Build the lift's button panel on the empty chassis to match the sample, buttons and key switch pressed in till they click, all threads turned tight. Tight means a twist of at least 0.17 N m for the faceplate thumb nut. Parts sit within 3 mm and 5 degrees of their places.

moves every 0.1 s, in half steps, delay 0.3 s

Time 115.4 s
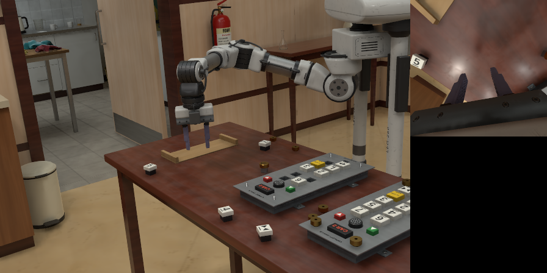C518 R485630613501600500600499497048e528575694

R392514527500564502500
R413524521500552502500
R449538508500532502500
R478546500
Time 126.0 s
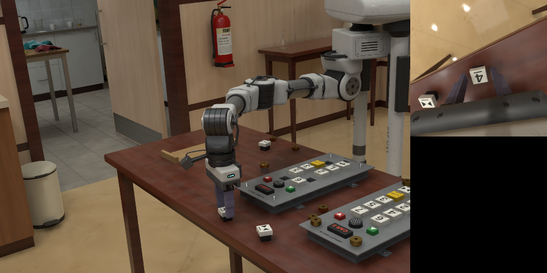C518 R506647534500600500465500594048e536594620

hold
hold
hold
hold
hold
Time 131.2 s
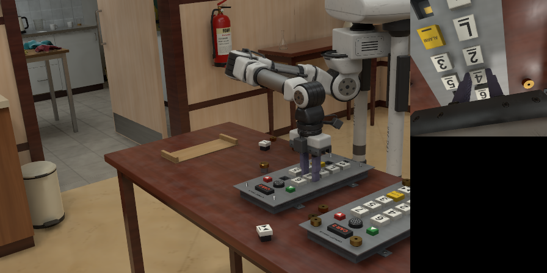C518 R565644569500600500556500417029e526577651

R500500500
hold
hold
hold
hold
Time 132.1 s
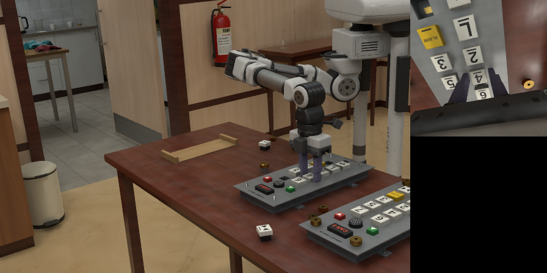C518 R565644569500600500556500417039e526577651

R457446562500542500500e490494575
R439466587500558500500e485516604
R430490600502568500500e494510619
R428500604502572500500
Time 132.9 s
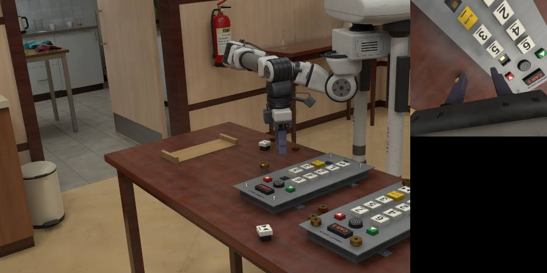C518 R547630594500600500497500400048e526573680

R487544517500512500500
R498530504
hold
hold
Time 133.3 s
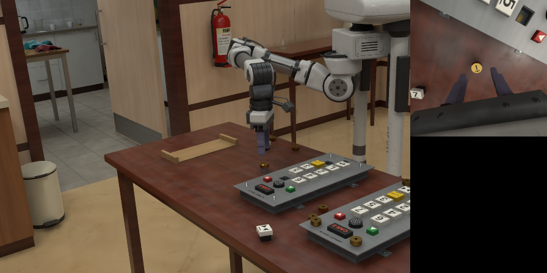C518 R538636607500600500467500406048e530574698

hold
R500520502
R501536506e494522502
R501540506
R500534502
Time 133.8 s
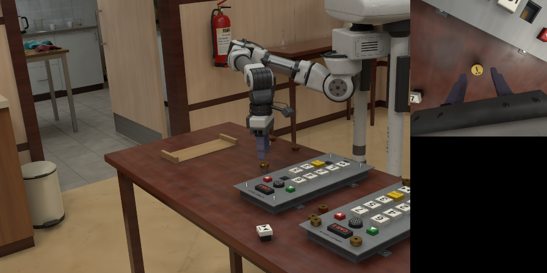C518 R538639607500600500466500406048e529575698

R500520500
hold
hold
R500500500500500500473
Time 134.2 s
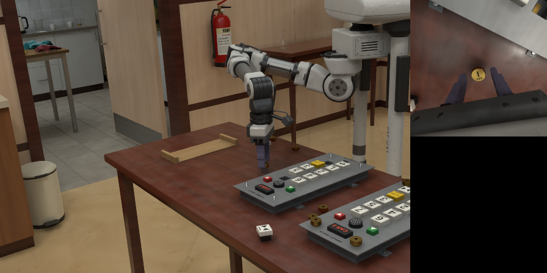C518 R538647608500600500466500406048e528579699

hold
hold
hold
hold
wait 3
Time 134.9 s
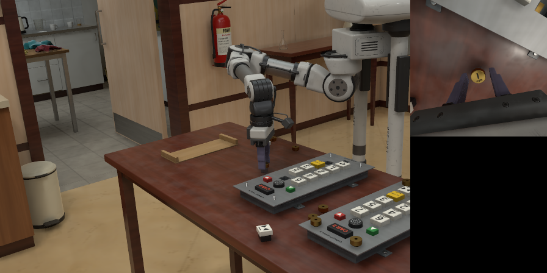C518 R538647608500600500467500406035e528580698

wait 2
R500472500
R502444500500498500500
R522424494500490500500
R547420490500480500500
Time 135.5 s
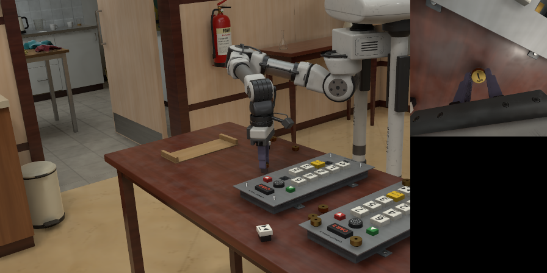C518 R538647608500600500467500406027e528580698

R581446483502464500500
R608482477502450500500e486494449
R622500474500444500500e480504433
R624500476500442498500
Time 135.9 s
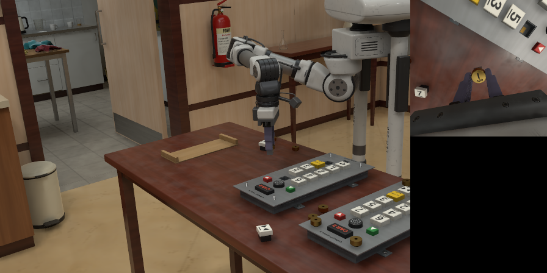C518 R545631607499600500477500403027e530573698

R624500476500442498500
R622502474500444498500
R614506476500448498500e490518386
R599512480500454498490e491538388
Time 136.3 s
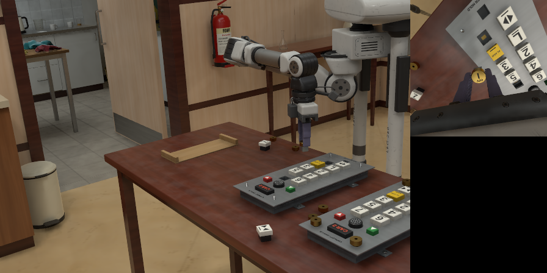C518 R571630602499600500519500402027e527571684

R565528487500470498500e495534420
R530538494500486500500e499520460
R510526499e499510486
hold
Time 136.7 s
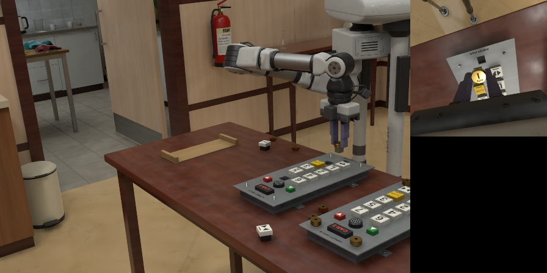C518 R594632597500600500553500415027e526573660

hold
R498500500
hold
hold
hold
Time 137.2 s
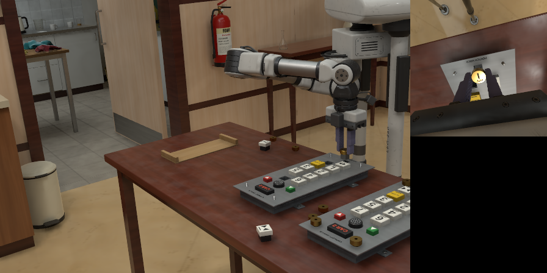C518 R596637597500600500555500417027e526576655

R500506500
R502510500
R502512500
R500514500
R500516500
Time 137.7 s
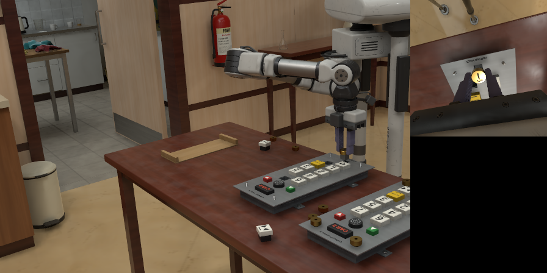C518 R596637597500600500555500417027e526576655

R500516500
R500518500
R500522500
R500522500
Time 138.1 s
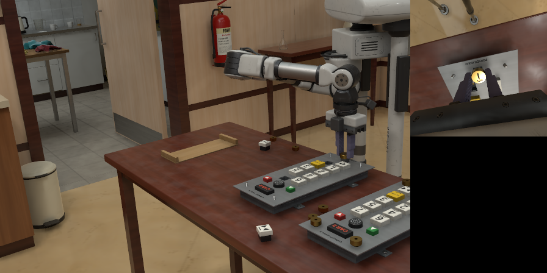C518 R596641597500600500555500417027e525577654

R500524500
R500524498
R500528498
hold
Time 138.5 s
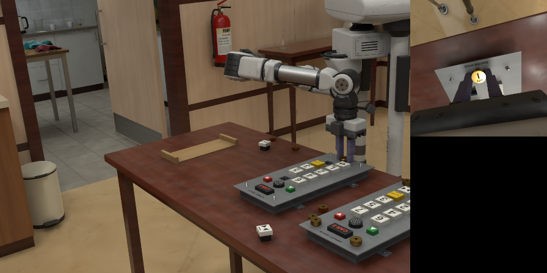C518 R596644597500600500555500417027e525578654

hold
R500512500
R500502500502500500510
R500500500
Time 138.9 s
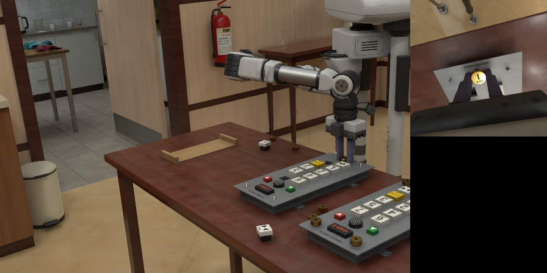C518 R596644597500600500555500417027e525579654

R500500500500500500500
hold
R500496500
R500472500
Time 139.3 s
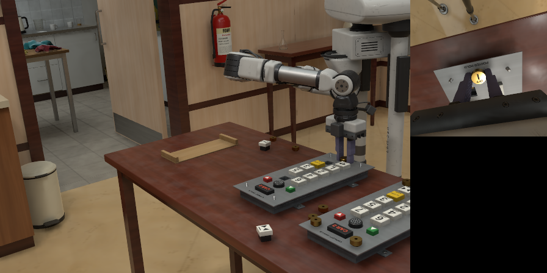C518 R596644597500600500555500417034e525578654

R500446500
R500436500e505478510
R500444500e504486506
R498466498
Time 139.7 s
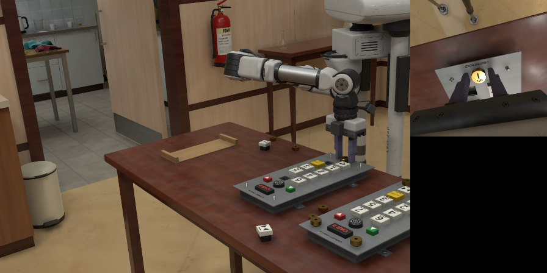C518 R596642597500600500555500417037e525577654

hold
R500500500
hold
hold
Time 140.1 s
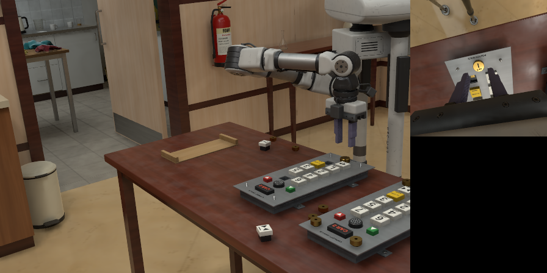C518 R596631597500600500555500417037e526574656

hold
B499501501
B497504502
B495508503
B493513505
B490517507
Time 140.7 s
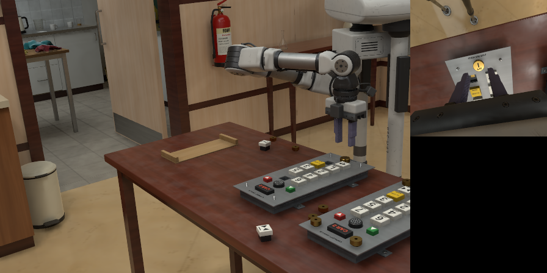C518 R596631597500600500555500417037e527574656

B487522509
B485526510
B483529511
B481532513
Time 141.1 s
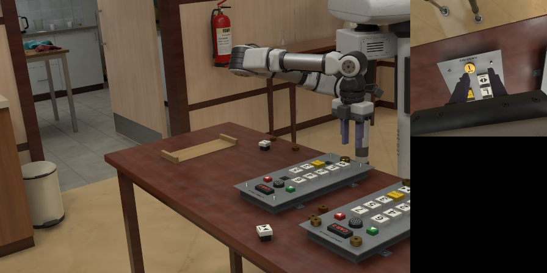C518 R601631591500600500557500417037e530574649

B479535514
B477537515
B476539516
B475541517
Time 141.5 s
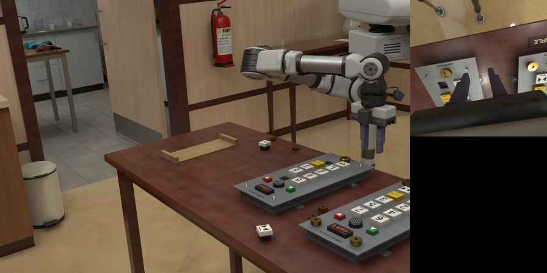C518 R612631577500600500559500419037e539574632

B475542517
B474543517
B474544517
B474544517
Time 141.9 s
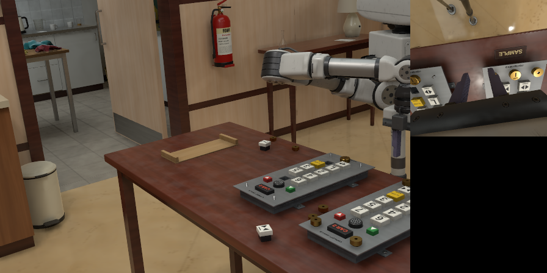C518 R628631558500600500563500422037e553574610

B474543517
B475541517
B476539516
B477538515
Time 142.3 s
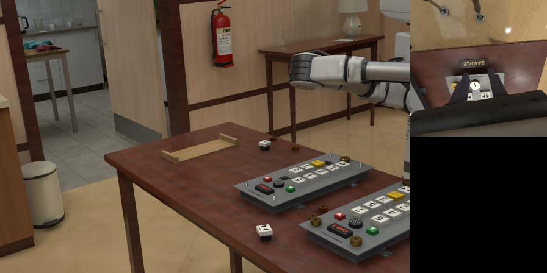C518 R647631538500600500567500426037e569574586

B478536515
B480533514
B483529512
B485526510
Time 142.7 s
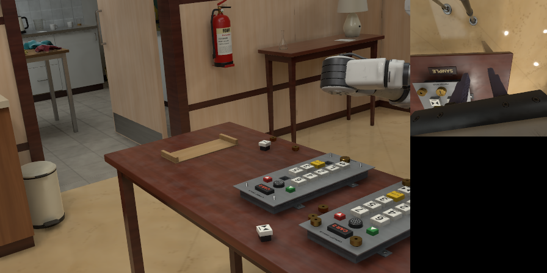C518 R665631521500600500571500429037e586574565

B487523509
B489519507
B491514506
B494510504
